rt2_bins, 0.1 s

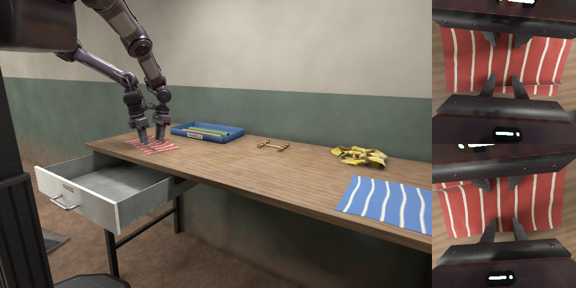R 545 -68 874, -15 8 -99, 44 90 0, 36. L 472 -35 874, 16 -8 -98, -45 -90 0, 37. Base. Camera -432 -832 1202, 87 41 -28, 42 -91 0

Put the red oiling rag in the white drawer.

0 128 128 128 128 128 128 171 128 128 128 128 128 128 170 128 128 128
